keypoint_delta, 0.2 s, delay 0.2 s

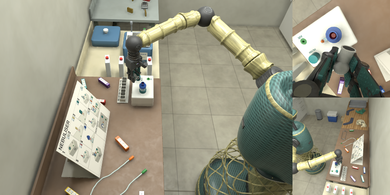R -50 994 1040, -2 100 -1, -75 -2 -66, 25. Base. Camera 1192, 2 75 66, 100 -2 0

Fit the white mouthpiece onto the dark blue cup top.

R546493492476500504530500494 B500500500
